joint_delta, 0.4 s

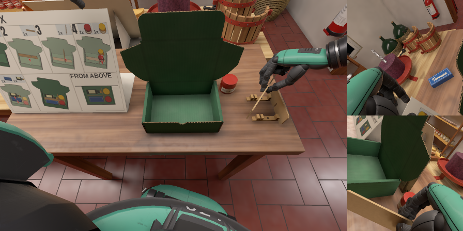R joints 54 51 -44 100 98 -70 -28, 487 -129 109, -17 21 -96, 42 90 12, 0, tips 15 39 124, 24 50 125, 7 51 124, -10 43 56, -22 42 51. L joints 37 59 14 120 76 -96 7, 456 333 307, 13 -5 -99, -93 34 -14, 9, tips 15 -30 125, 15 -63 125, 6 -44 75, -10 -40 66, -22 -39 60. Torso joints 228. Base. Head 17 51. Camera 131 22 462, 48 18 -86, 29 -95 -4

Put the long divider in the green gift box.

R446594518644400620731500t504534481i495482490m498485491r500500500l501499501 L500500500500500500500499t500500500i500500500m500500499r500500500l500500500
